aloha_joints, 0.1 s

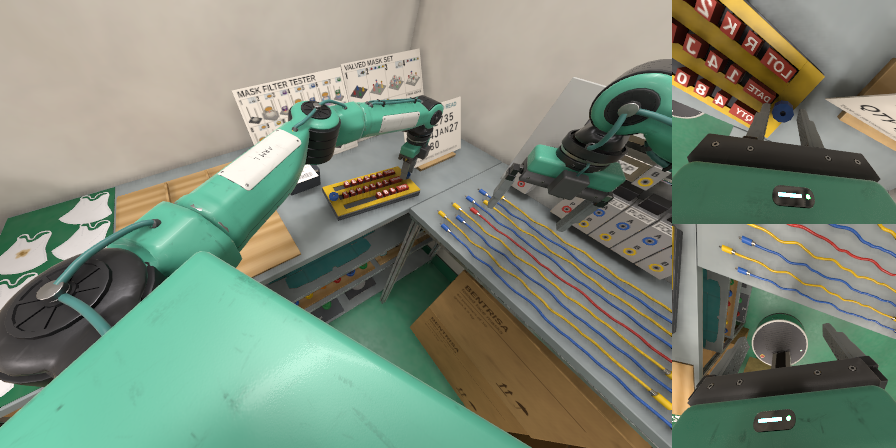R joints 98 37 -84 104 -81 99 -112, 560 -143 232, 0 0 -100, 0 -100 0, 110. L joints 89 9 -103 38 100 -81 108, 804 134 55, -1 0 -100, 98 -18 -1, 41. Torso joints 623. Base. Head 29 51. Camera 123 37 559, 55 31 -78, 49 -87 0
[1.551, 0.151, -1.795, 0.655, 1.744, -1.419, 1.885, 0.37, 1.707, 0.641, -1.459, 1.809, -1.421, 1.731, -1.956, 1.00, 0.623, 0.000, 0.000, 0.000, 0.515, 0.888]

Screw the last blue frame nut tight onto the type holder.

[1.550, 0.151, -1.795, 0.653, 1.744, -1.420, 1.883, 0.01, 1.706, 0.641, -1.459, 1.809, -1.421, 1.731, -1.956, 1.00, 0.623, 0.000, 0.000, 0.000, 0.514, 0.888]
